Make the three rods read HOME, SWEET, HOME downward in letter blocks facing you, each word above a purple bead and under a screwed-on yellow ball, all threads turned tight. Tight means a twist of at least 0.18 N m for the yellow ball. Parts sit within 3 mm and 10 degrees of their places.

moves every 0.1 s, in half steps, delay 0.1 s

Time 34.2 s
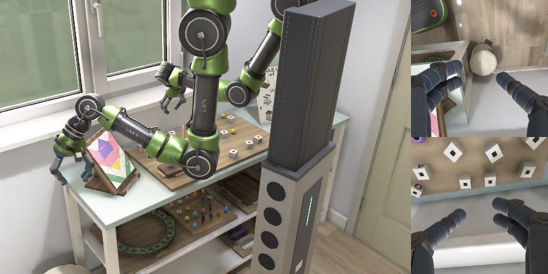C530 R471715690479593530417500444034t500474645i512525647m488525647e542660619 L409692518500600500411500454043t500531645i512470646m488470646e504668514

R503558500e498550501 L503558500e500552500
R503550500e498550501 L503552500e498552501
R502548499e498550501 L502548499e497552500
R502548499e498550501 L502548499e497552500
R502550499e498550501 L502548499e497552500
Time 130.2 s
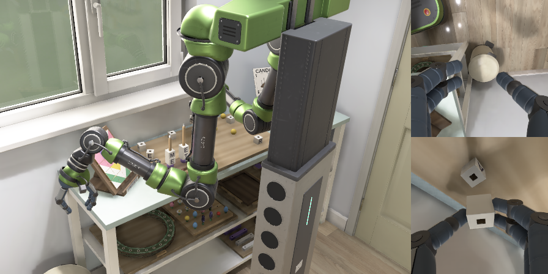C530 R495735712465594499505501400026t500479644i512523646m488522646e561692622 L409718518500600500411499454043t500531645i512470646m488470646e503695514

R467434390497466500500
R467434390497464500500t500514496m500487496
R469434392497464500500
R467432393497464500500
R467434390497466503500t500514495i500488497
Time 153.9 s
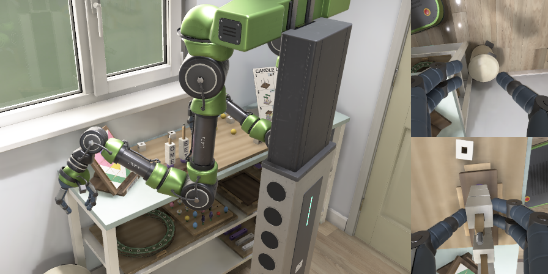C530 R500729659500600500562500422027t500478645i512522646m488522646e579695596 L409718518500600500411500454043t500531645i512470646m488470646e503695514

R502494499t500498500i500503500m500503500 L509402511
R503484500t500497500i500504500m500504500 L521396529503498500500
R501468502500498500500t500494500i500506500m500506500 L537404552504498502500
R497440505i500504500 L554426580509496505500
R486416511500500500500i500503500 L559444599510496510500
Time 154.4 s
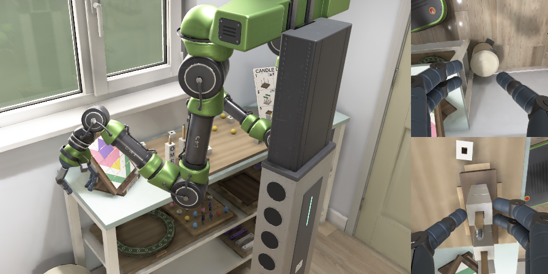C530 R500727659500600500562500421035t500474645i512526646m488526647e578695597 L411700523499600501412499453043t500531645i512470646m488470646e496695516

R470404524500504500500 L552460615516494513500
R451412538500508500500t500499500m500501500 L537466625521494516500
R430438554500514500500 L518470630524492517500
R416468565500520500500 L506474631526492513500
R409500572500526500500 L498476633525492508500
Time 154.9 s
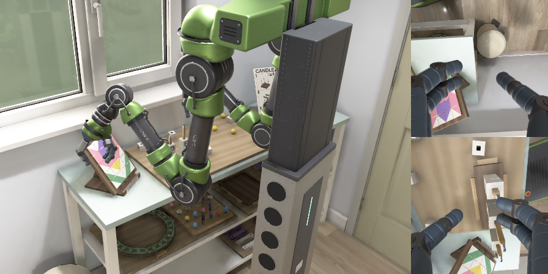C530 R492710665500600500559500419042t500470645i512529646m488529647e565695606 L421690547488599512414496449043t500531645i512470646m488470646e496695519

R406520574500530500500 L496476632525494505500
R413534568501528502500 L496476632524494504500
R424540559501526502500 L496474632523494502500
R446538541501518502500 L496474632521494501500
R467532526503512500500 L496474632520494499500
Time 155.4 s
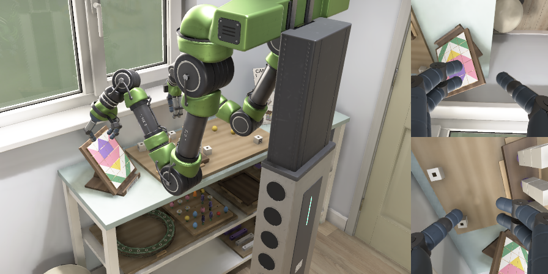C530 R473714680500600499542499409043t500470645i512529646m488529647e547689619 L419685577482595527417501444043t500531645i512470646m488470646e488693529

R486520511 L496476632522494498500
L496474632522494498500
L496474632520494499500
L496474632520494499500
L496474632520494499500
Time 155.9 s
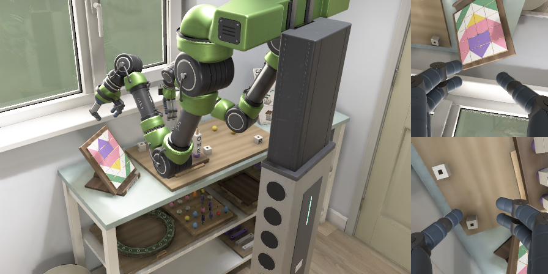C530 R468718684500600500537500407043t500470645i512529646m488529647e543688620 L417679606481590540420510441043t500531645i512470646m488470646e481687545

L496476632520494499500
L495478630516496497500
L496484625512496496500
L497502608504496492500
L497524585498496491500
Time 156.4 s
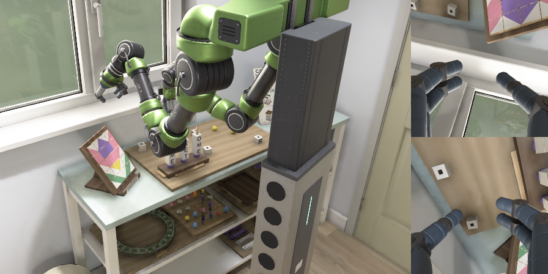C530 R468718684500600501537500407043t500470645i512529646m488529647e543688620 L416675635481585550423518439043t500531645i512470646m488470646e476678560

L498538551494498489500
L499540524494500492500
L499528506
hold
L500504497499500498500
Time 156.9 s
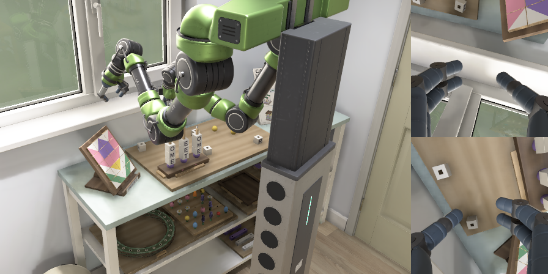C530 R468718684500600500537500407043t500470645i512529646m488529647e544688620 L415681647486587547425521437043t500531645i512470646m488470646e474673567

hold
hold
hold
hold
R500496497 L502496496
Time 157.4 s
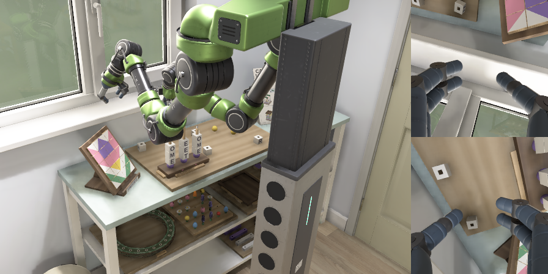C530 R468718684500600500537500407043t500470645i512529646m488529647e543688620 L415682647486588546425521437043t500531645i512470646m488470646e474673567

L501496494
hold
R500498497
hold
hold
B500497498
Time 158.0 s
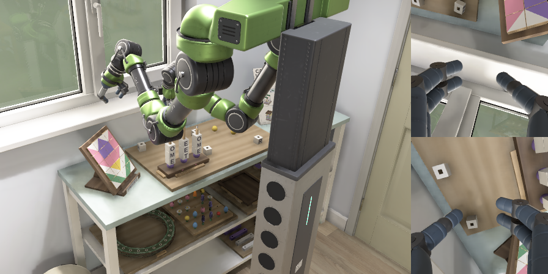C530 R468718684500600500537500407043t500470645i512529646m488529647e543688620 L415682647486588546425521437043t500531645i512470646m488470646e474673567

B501487491
B501473482
R507500505498500501500 B502459473
B501449466
B501442461
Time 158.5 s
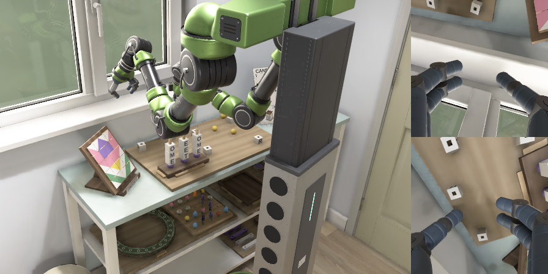C530 R483718697501600501532501405043t500470645i512529646m488529647e552688628 L427682663489587547422522442043t500531645i512470646m488470646e480673578

B501440460
L501496494 B502443462
B501450466
B501459472
B501472481
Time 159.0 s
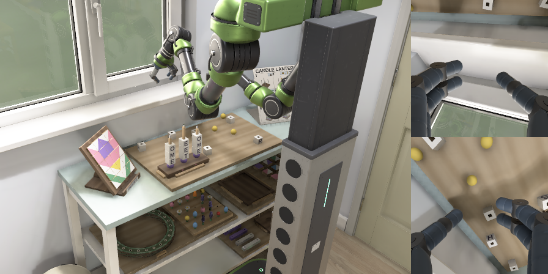C530 R524718728500600500519500402043t500470645i512529646m488529647e582688650 L465682702495588548415521452043t500531645i512470646m488470646e504673610

B501487490
hold
hold
hold
hold
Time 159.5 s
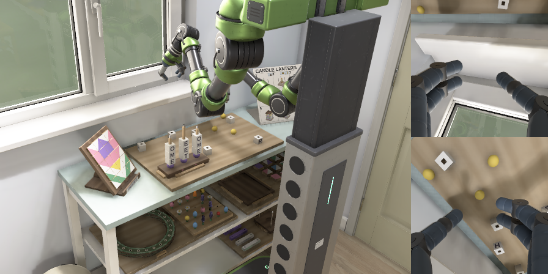C530 R530718732500600500516500401043t500470645i512529646m488529647e590688655 L470682708497588548413522455043t500531645i512470646m488470646e511673618

hold
hold
hold
L499498496
hold
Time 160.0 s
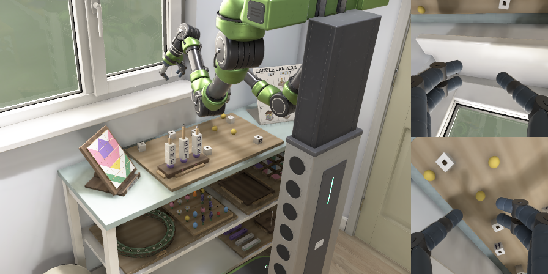C530 R531718733500600500516500401043t500470645i512529646m488529647e591688655 L471682709496588548413521455043t500531645i512470646m488470646e511673618

hold
hold
hold
L502508499
L500522497
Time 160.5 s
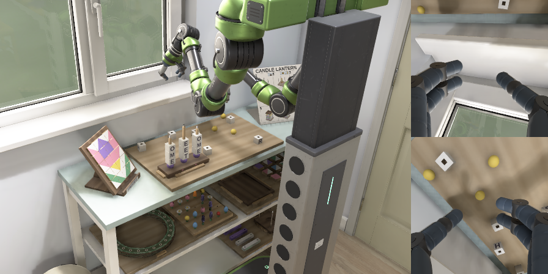C530 R531718733500600500516500401043t500470645i512529646m488529647e591688655 L471682708496588548413521455043t500531645i512470646m488470646e511673618

L500548497499500498500
L499574498497500500500
L499600498
L499614498497500500500
L500622497496500498500
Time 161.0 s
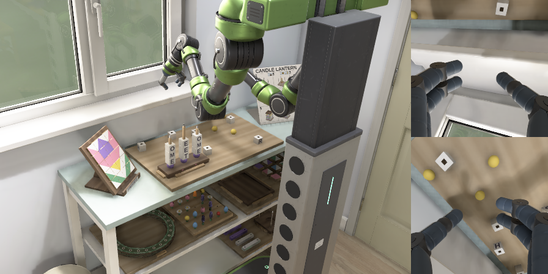C530 R531718733500600500516500401043t500470645i512529646m488529647e591688655 L471696708497588547413521455043t500531645i512470646m488470646e512675615

L500622497
L499624496497500500500
L499624498497500500500
L497624497
L499622498496500498500
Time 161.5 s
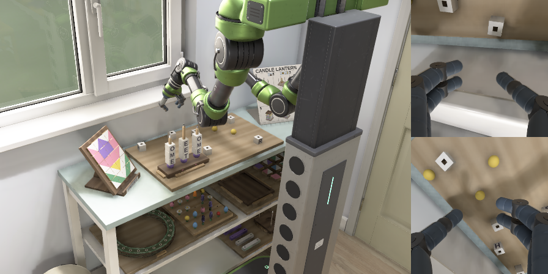C530 R531718733500600500516500401043t500470645i512529646m488529647e591688655 L470723708498590544414520454043t500531645i512470646m488470646e514679610

L500618497
L499608498
L500586497
L500560497500500500500
L500530497
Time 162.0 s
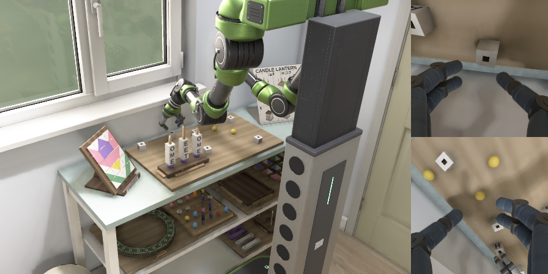C530 R531718733500600500516500401043t500470645i512529646m488529647e591688655 L470747708499591542414520454043t500531645i512470646m488470646e513678611

L500512497
hold
hold
hold
L502506499
L502514499
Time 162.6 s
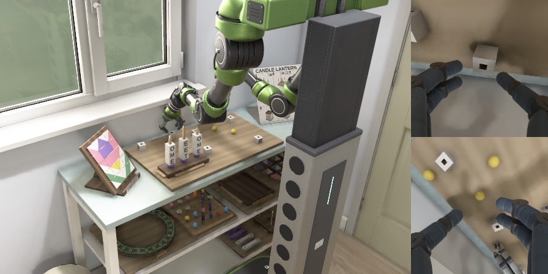C530 R531718733500600500516500401043t500470645i512529646m488529647e591688655 L470750708499591542414520454043t500531645i512470646m488470646e513677612

L500524497
L500528497
L500528497
L500524497
L500516497
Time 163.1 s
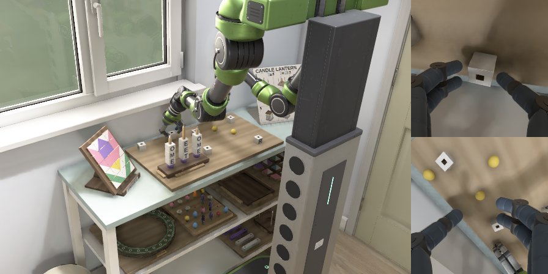C530 R531718733500600500516500401043t500470645i512529646m488529647e591688655 L470755708499591542414520454043t500531645i512470646m488470646e512676614

L500510497
hold
hold
hold
L500500497t500496500i500504500m500504500
L500502497i500505500m500505500
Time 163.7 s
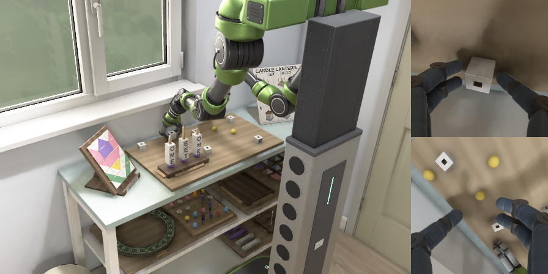C530 R531718733500600500516500401043t500470645i512529646m488529647e591688655 L470757708499591542414520454043t500531645i512470646m488470646e512675615

Lt500495500
L500502497t500496500i500505500m500505500
L500500497t500496500i500505500m500505500
L500498497i500502500m500502500
L502494499t500487496i500510497m500510497
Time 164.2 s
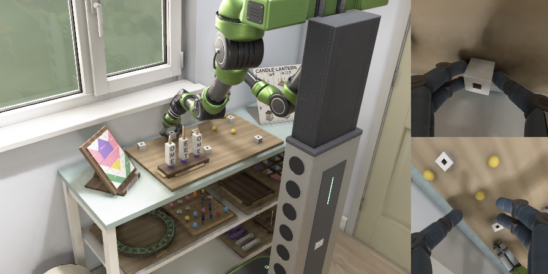C530 R531718733500600500516500401043t500470645i512529646m488529647e591688655 L470758708499591542414520454031t500525645i512477647m488477647e512675615

L500490497500502500500t500477490i500517494m500517494
L502478496t500475489i500519493m500520493
L504464492498504501500t500478491i500518494m500519494
L509438482497514503500t500480492m500518494
L515416467494526502500i500517494
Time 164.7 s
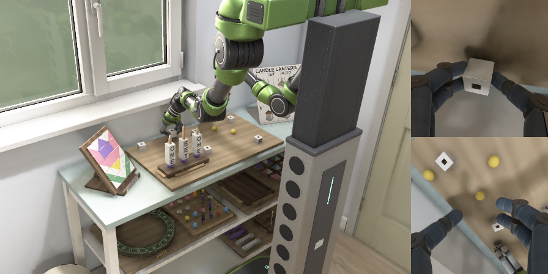C530 R531718733500600500516500401043t500470645i512529646m488529647e591688655 L470754708499591542413520455026t500521644i512478646m488478646e512676613

L522400448490542503500t500481493
L528394436490552503500
L533394429490560503500t500482493i500516495m500517495
L535396425491564502500
L538398423491568502500m500516495
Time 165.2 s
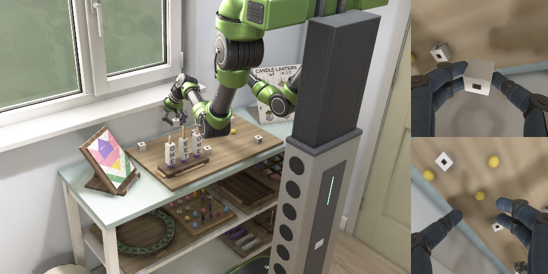C530 R531718733500600500516500401043t500470645i512529646m488529647e591688655 L476733696509593534402515485026t500522644i512478646m488478646e516685600

L541404418494572499500
L547416413495574497500
L555430406498578494500
L561442401501580492500t500483494i500515495
L566454400504580489500
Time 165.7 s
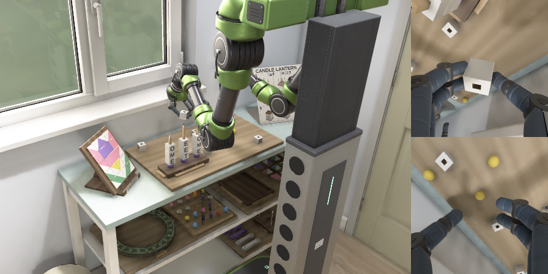C530 R531718733500600500516500401043t500470645i512529646m488529647e591688655 L486715678526594521409517537026t500522644i512478646m488478646e519691587

L562466406506576488500
L557480418508566488500
L543494439507548489500m500515495
L528504462504530492500i500514496
L513506481502516496500
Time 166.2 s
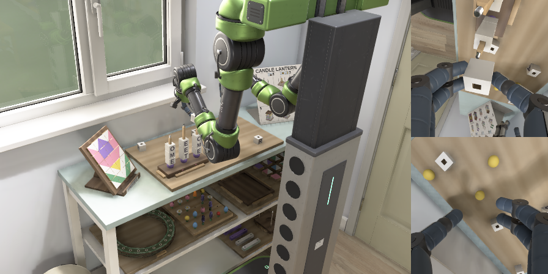C530 R531718733500600500516500401043t500470645i512529646m488529647e591688655 L498709660540591510438519576026t500522644i512479646m488478646e522694574

Lt500484494
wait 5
L502500499
hold
hold
L503504497500502500500
L502510496
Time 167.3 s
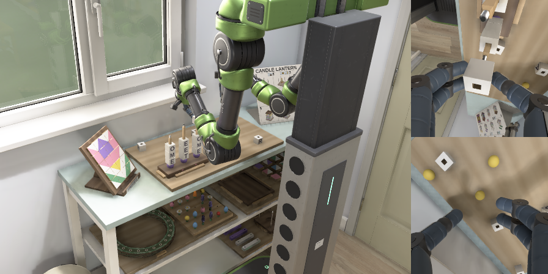C530 R531718733500600500516500401043t500470645i512529646m488529647e591688655 L499710659541591508442520579027t500522644i512478646m488478646e523694572

L500516497499504498500
L500518497
L502520499
L502522499
L502520499
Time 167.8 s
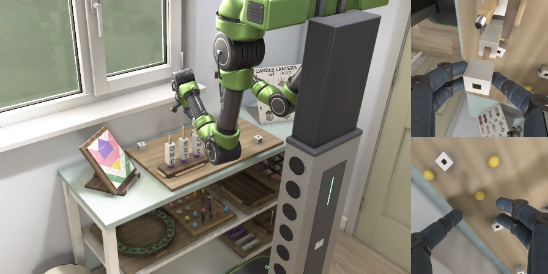C530 R531718733500600500516500401043t500470645i512529646m488529647e591688655 L499713659542590506443521580027t500522644i512478646m488478646e523694571

L500518497
L500516497
L500518497
L502522499
L502528499
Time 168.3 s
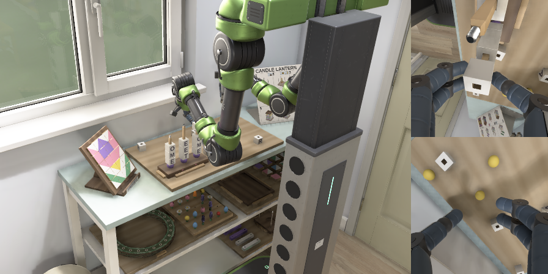C530 R531718733500600500516500401043t500470645i512529646m488529647e591688655 L499718659542590507443521580027t500522644i512479646m488478646e524695570

L502526499
L502520499
L502514499
L502508499
L500504497
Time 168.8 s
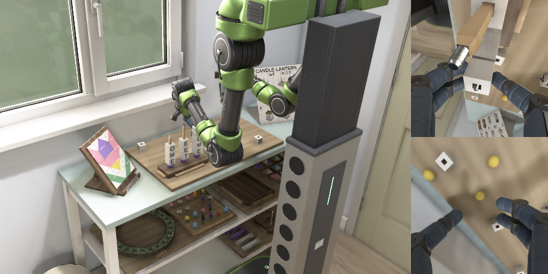C530 R531718733500600500516500401043t500470645i512529646m488529647e591688655 L499723659542590506443521580027t500522644i512479646m488478646e525695569

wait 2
L502500499
hold
R502498499500502500500 Lt500488497i500511497m500511497
R503498500500512500500 Lt500496499i500504499m500504499
R504500502503526500500 L503500497500498500500t500501500i500499500m500499500
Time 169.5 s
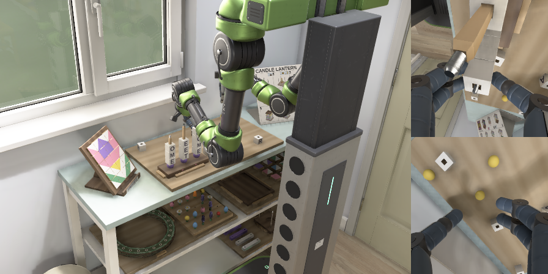C530 R531718733500600500516500401043t500470645i512529646m488529647e590688655 L499723659542590507443521580027t500522644i512478646m488478646e525695568

R506504508504550502500 L503498497t500502500i500498500m500498500
R509510511507572502500 L502494499498498501500t500503500i500497500m500497500
R511516514507590502500 L502482499t500504500i500496500m500496500
R513520516508600504500 L500464497500502500500t500506500i500495500m500495500
R513524516510604510500 L495434491500500500500i500495500
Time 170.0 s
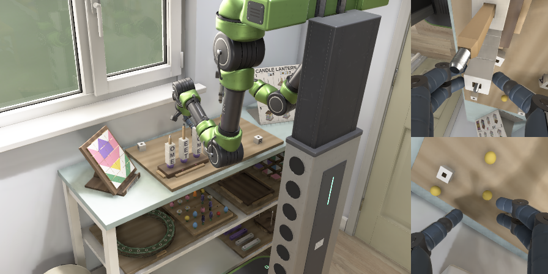C530 R532720735499600503477503403043t500470645i512529646m488529647e588686656 L499723659542591506442521579034t500526645i512475646m488475646e525695568

R513524516515604516500 L486412480497494503500t500503501
R514524514522600524500 L468406461493484508500
R514522514526598533500 L452416438488476510500
R516522513528594541500 L437432420484468513500
R514522511528592547500 L428444409484462515500
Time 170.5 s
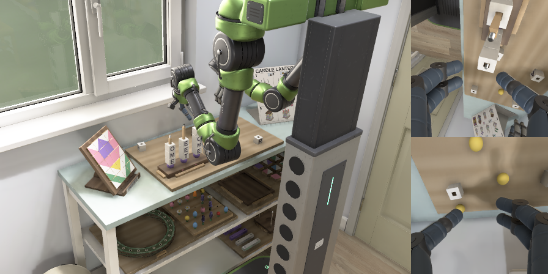C530 R534725738493598517416503446043t500470645i512529646m488529647e585684659 L495706653538592507436521574043t500530646i512471646m488471646e523694572

R513522513523590551500 L423454405485458517500
R513524513517590553500 L422458404490458519500
R514524514510590554500 L423458405491458520500
R514524517503590554500 L425460404494458521500
R514524517496592555500 L426460406494458521500
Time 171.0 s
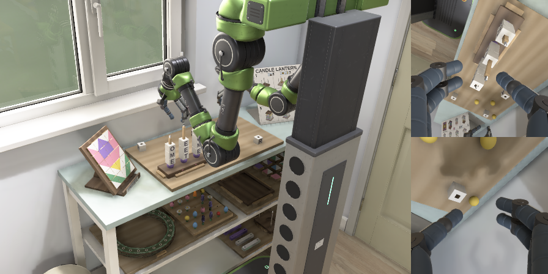C530 R537730742478588543404472508043t500470645i512529646m488529647e590687656 L478696634525597508415518550043t500530646i512470646m488471646e522695569

R515526519490592554500 L425460404494456521500
R514526517484592554500 L425458404491456520500
R512524518479590550500 L423458402491456520500
R512522518474592547500 L422458404492456519500
R514522520469592541500 L421458402492456519500
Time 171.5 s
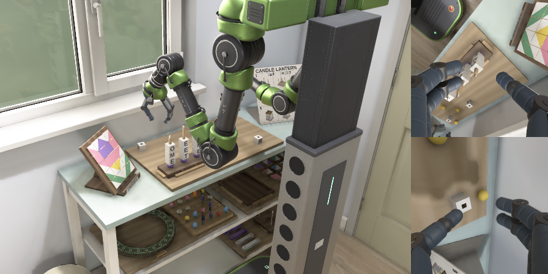C530 R539736746478582552449444565043t500470645i512529646m488529647e594687659 L462687613508599509402506519043t500530646i512470646m488471646e519695568

R514522520464594535500 L421458402494456518500
R511522520460594530500 L422460404494456518500
R511522520461596524500 L426468408496458514500
R511524520464596522500 L433478418496462511500
R511528517474590521500 L450492438495472504500
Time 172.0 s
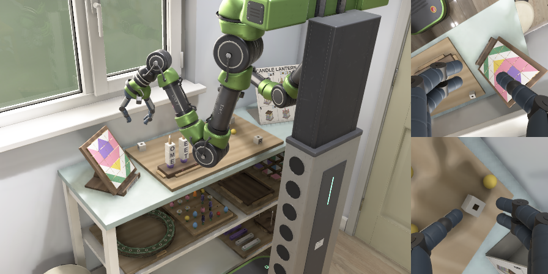C530 R542741751489590541519461590043t500470645i512529646m488529647e594683668 L445679593493600506401494487043t500530646i512470646m488471646e512693569

R511532514482582522500 L467502460495482497500
R509534508492562519500 L485506479
R507528505497540513500 L495504491497496497500
R504518502501520507500
hold
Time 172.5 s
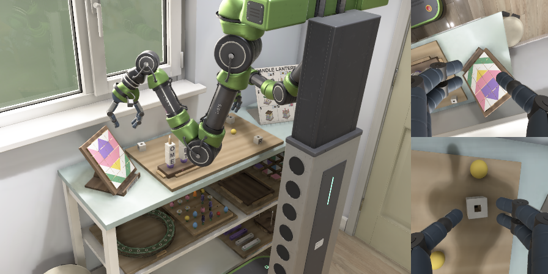C530 R543748754497595532569479569043t500470645i512529646m488529647e596683671 L438678584493600502404494474043t500530646i512470646m488471646e507692568

hold
hold
R502498499
hold
hold
R503498500
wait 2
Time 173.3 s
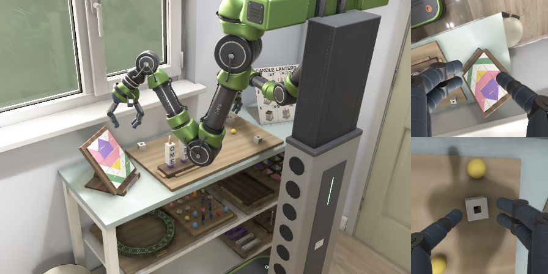C530 R544749754496595532572480567043t500470645i512529646m488529647e596683670 L438678584493600502404494474043t500530646i512470646m488471646e507692568

hold
R502508499
R502516499
R500526497502500499500
R500528497
R500528497
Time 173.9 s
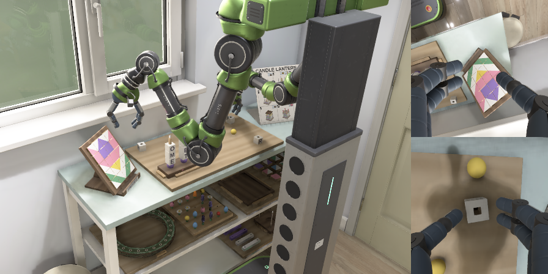C530 R544752754497594533572480567043t500470645i512529646m488529647e596683670 L438678584493600502404494474043t500530646i512470646m488471646e507692568

R502524499
R502518499
R502512499
R502506499
hold
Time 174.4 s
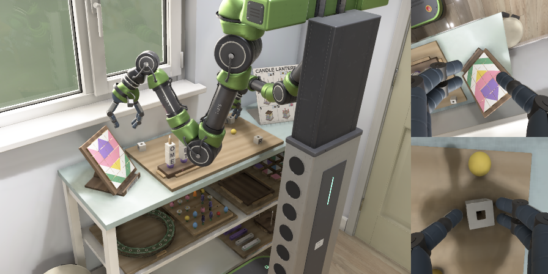C530 R544757754497594533572479567043t500470645i512529646m488529647e595682671 L438678584493600502404494474043t500530646i512470646m488471646e507692568

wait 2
Rt500504500i500496500m500495500
R502500496t500505500
Ri500495500m500495500
R503502497t500505500i500496500m500495500
R502500499t500504500i500496500m500496500
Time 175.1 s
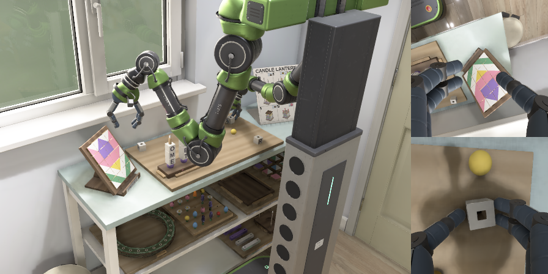C530 R544758754497594533572479567035t500474645i512526646m488525647e595682671 L438678584493600502404494474043t500530646i512470646m488471646e507692568

R502498499t500507498i500495499m500494498
R502494499t500517493i500487496m500486495
R502490499t500525489i500480493m500480493
R500480497499496498500t500522491i500482494m500482494
R495468491500490497500
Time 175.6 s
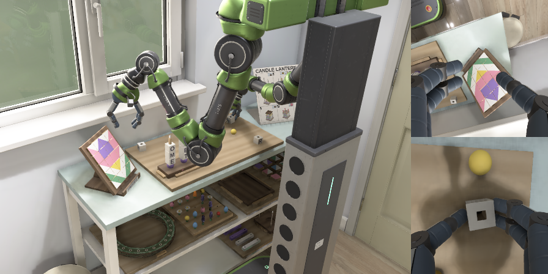C530 R544757754497594533572479567026t500478644i512522646m488522646e595682671 L438678584493600502404494474043t500530646i512470646m488471646e507692568

R487450474502472490500t500520492
R478440456507452484500i500483494m500483494
R468440436518428478500
R463448422528412477500t500519493i500484495
R459456415539406478500
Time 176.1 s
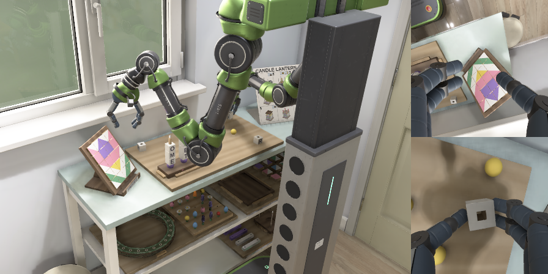C530 R540748748496593536551471581026t500478644i512522646m488521646e594684667 L438678584493600502404494474043t500530646i512470646m488471646e507692568

R458460413546406478500
R459460412549406475500
R458460410550408472500
R457458412546408468500 L502498499
R455458410544410462500
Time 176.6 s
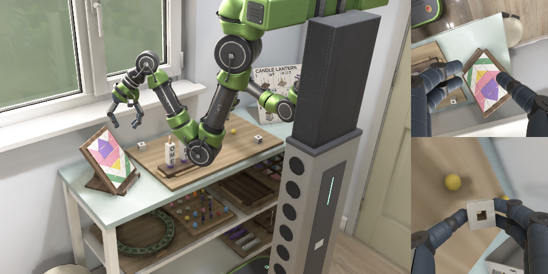C530 R531738730478579557483440578026t500478644i512522646m488521646e598691648 L438678584493600502404494474043t500530646i512470646m488471646e507692568

R454456411540410454500
R453456410539410450500
R453456410537412447500
R453456410535412448500
R454456408531412446500
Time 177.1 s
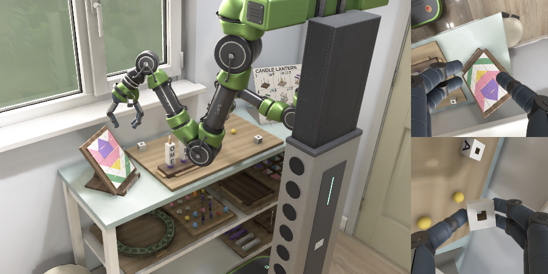C530 R520729710462571559425439525026t500478644i512522646m488521646e601694637 L437678584493600502404494474043t500530646i512470646m488471646e507692569

R455456410530412445500
R454454411525412441500t500518493m500484495
R453454414522412441500
R453454417516412438500
R454456418514412437500
